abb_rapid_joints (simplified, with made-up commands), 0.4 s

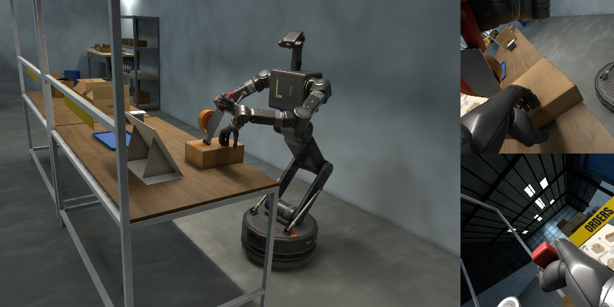R joints 57 30 -75 107 120 51 0, 537 22 1136, 50 84 20, 71 -53 47, 0, tips 15 58 98, 20 34 73, 4 33 73, -9 29 72, -22 36 96. L joints 68 22 -60 60 95 -79 -65, 551 79 898, 0 -2 -100, 9 100 -2, 51, tips 15 -13 125, 21 -79 125, 4 -79 125, -13 -81 122, -27 -83 110. Torso joints 307. Base. Camera 1749 1498 1491, -61 -72 -32, -77 63 5
T_ROB_R: MoveAbsJ [56.6,29.8,-75.1,106.7,119.8,51.2,-0.2], v10, fine, tool0;
T_ROB_R: g_MoveTo 0.0;
T_ROB_R: Set_thumb [15.3,58.4,97.6];
T_ROB_R: Set_index [19.7,34.0,72.9];
T_ROB_R: Set_middle [4.5,33.4,73.0];
T_ROB_R: Set_ring [-9.1,28.7,72.5];
T_ROB_R: Set_little [-22.3,35.6,96.4];
T_ROB_L: MoveAbsJ [68.1,21.5,-60.2,60.3,94.7,-78.6,-65.3], v10, fine, tool0;
T_ROB_L: g_MoveTo 51.1;
T_ROB_L: Set_thumb [14.7,-13.3,124.7];
T_ROB_L: Set_index [21.0,-79.4,125.1];
T_ROB_L: Set_middle [4.2,-79.4,124.8];
T_ROB_L: Set_ring [-12.6,-80.9,121.6];
T_ROB_L: Set_little [-27.2,-82.7,109.5];
Set_torso [307.2];
Set_base [0.0,0.0,0.0];

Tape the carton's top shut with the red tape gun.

T_ROB_R: MoveAbsJ [49.7,30.8,-79.5,112.8,103.6,58.6,1.0], v200, fine, tool0;
T_ROB_R: Set_thumb [20.0,77.5,72.1];
T_ROB_R: Set_index [19.8,35.7,69.8];
T_ROB_R: Set_middle [5.6,33.9,70.2];
T_ROB_R: Set_ring [-9.0,29.2,65.6];
T_ROB_R: Set_little [-21.6,35.1,96.0];
T_ROB_L: MoveAbsJ [67.9,21.4,-60.7,60.2,93.9,-78.4,-65.0], v10, fine, tool0;
T_ROB_L: g_MoveTo 52.5;
T_ROB_L: Set_thumb [14.6,-13.6,124.7];
T_ROB_L: Set_index [21.1,-81.4,126.1];
T_ROB_L: Set_middle [4.2,-81.2,125.9];
T_ROB_L: Set_ring [-12.6,-81.0,121.5];
T_ROB_L: Set_little [-27.3,-82.6,109.5];
Set_base [0.1,0.0,0.0];
